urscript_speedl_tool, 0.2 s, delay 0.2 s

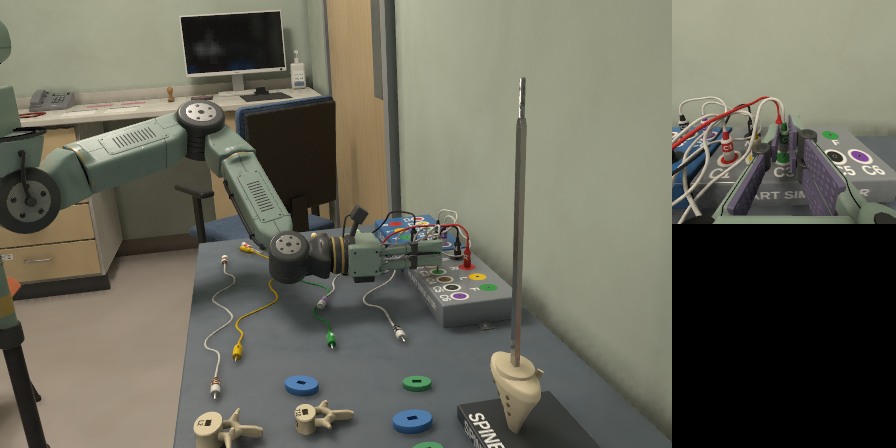R 140 381 1024, 99 6 13, 13 -1 -99, 11. Base. Camera 1221, -2 30 95, 100 6 0

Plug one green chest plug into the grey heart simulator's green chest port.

speedl(in_tool([-0.025, -0.001, 0.002, 0.00, 0.00, 0.00]), a=5)
rq_move(255)
set_base([0.000, 0.000, 0.00])
